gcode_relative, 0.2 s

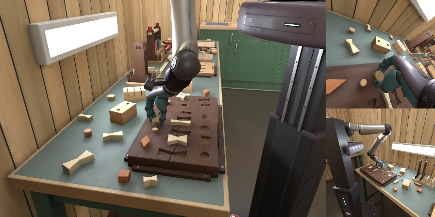R 329 -213 54, 0 0 -100, 26 -97 0, 29, tips 16 25 124, 24 68 125, 6 69 125, -10 43 56, -22 42 51. Base. Camera 583 432 429, -36 -83 -43, -92 40 -1

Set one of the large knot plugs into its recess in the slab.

G91 G1 X0.1 Y0.1 Z-0.6 A0.0 B0.0 C0.0 S14.0
M100 (thumb) -1.0 -5.1 1.2
M100 (index) 0.8 2.8 0.6
M100 (middle) 0.0 2.9 1.3
